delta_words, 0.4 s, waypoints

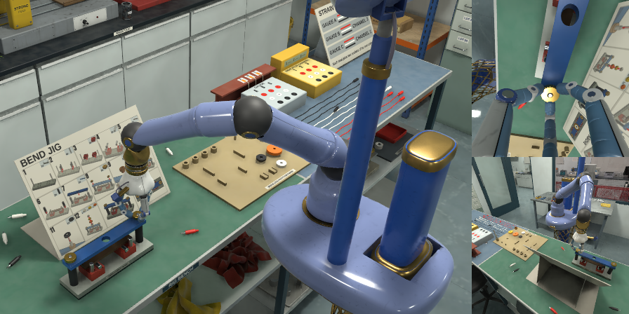R -212 1095 1258, -2 100 -1, -54 0 84, 24, tips 0 -20 146, 18 9 145, -17 9 145. Base. Camera 1218, 3 58 82, 100 -5 0

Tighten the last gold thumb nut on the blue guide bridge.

R left 1 up 2 away 2 tipnear 1 cw 51 close 15t500513495i486495494m513491492 B500500500
